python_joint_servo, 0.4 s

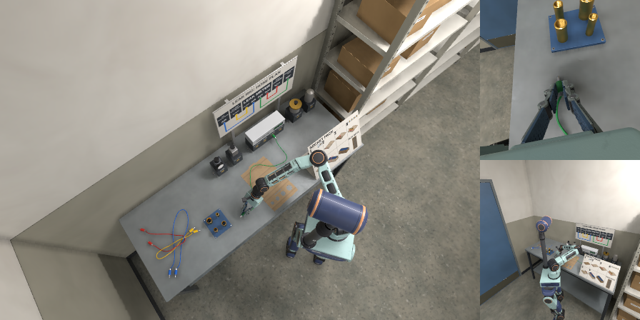R joints -28 79 71 107 -66 37 -31, 3 540 907, -49 28 -83, 49 87 0, 14. Torso joints 428. Base. Camera -347 354 2737, 35 16 -92, 28 -96 -6
arm.servo_j([-0.480, 1.375, 1.239, 1.860, -1.157, 0.653, -0.537])
arm.gripper.move(0.014)
torso.move(0.428)
base.move(0.000, 0.000, 0.000)

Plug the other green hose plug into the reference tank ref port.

arm.servo_j([-0.404, 1.308, 1.322, 1.906, -1.108, 0.671, -0.495])
arm.gripper.move(0.000)
